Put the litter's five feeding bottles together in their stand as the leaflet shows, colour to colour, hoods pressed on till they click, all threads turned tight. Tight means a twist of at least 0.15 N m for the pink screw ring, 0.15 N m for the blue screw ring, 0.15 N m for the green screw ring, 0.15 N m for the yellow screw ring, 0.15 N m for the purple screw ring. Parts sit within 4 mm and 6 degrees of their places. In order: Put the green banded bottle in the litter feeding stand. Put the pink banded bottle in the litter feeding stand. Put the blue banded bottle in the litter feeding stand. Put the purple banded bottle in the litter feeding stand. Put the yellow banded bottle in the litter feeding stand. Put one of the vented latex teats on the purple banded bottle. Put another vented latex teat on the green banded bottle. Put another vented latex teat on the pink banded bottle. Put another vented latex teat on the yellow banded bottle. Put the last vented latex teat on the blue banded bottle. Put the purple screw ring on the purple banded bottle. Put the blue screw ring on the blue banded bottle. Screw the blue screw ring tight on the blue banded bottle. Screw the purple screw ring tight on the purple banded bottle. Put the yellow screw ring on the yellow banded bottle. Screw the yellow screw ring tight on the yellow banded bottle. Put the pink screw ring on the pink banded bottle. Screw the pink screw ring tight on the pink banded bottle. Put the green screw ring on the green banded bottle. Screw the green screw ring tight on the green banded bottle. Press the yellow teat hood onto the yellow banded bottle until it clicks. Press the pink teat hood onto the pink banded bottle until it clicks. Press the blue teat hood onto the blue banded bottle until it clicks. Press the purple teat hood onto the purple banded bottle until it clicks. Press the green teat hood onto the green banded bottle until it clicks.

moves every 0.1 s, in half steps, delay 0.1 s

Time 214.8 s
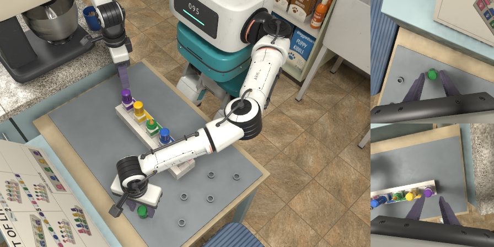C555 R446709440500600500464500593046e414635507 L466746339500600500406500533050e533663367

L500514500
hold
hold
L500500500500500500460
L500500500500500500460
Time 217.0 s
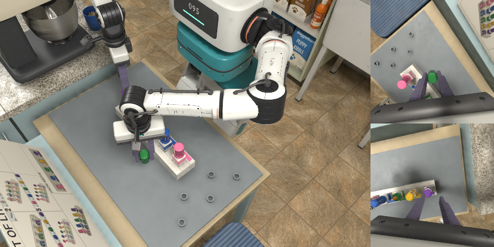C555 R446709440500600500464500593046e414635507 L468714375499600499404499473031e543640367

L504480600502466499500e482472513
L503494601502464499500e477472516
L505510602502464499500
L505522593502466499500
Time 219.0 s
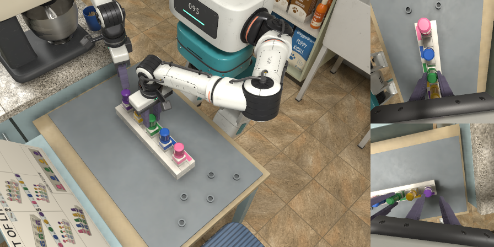C555 R446709440500600500464500593046e414635507 L470722408493599508425500434031e540641367

L500504500492500493500
L500506500489500492500
L500504500489500492500
L500500500493500495500
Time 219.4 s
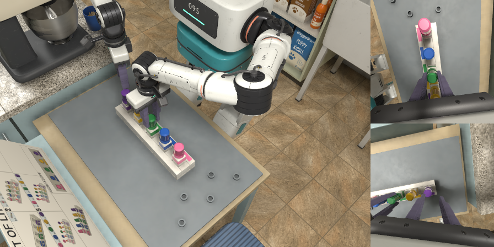C555 R446709440500600500464500593046e414635507 L470723408498600501425499434031e534639370

L500500500
hold
hold
L500508500
L500518500
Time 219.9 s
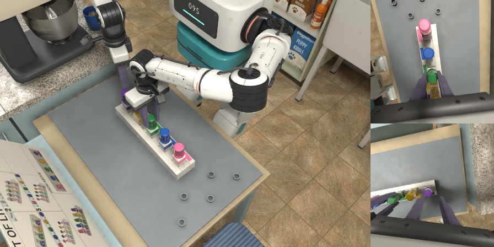C555 R446709440500600500464500593046e414635507 L470723408499600500425499434031e533639370

L500524500
L500530500
L500530500502500499500
hold
L502520499
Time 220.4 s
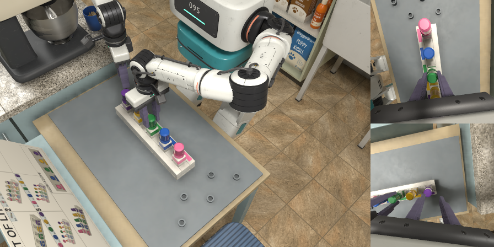C555 R446709440500600499464500593046e414635507 L470724408499600500425499434031e533639370

L500510500
L500500500
L500490500
L500488500
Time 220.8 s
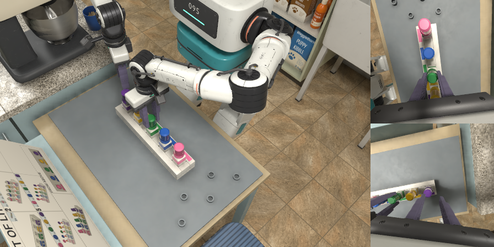C555 R446709440500600500464500593046e414635507 L470723408500600500425500434031e534639370

hold
hold
hold
L500506500
L500512500
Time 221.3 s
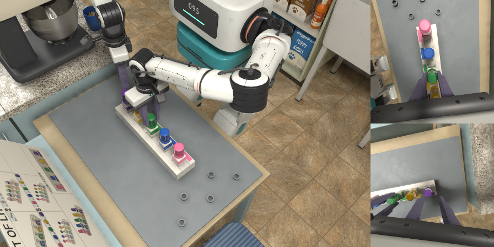C555 R446709440500600500464500593046e414635507 L470722408500600500425500434031e534639370

L500512500
hold
hold
L500502500500500500515
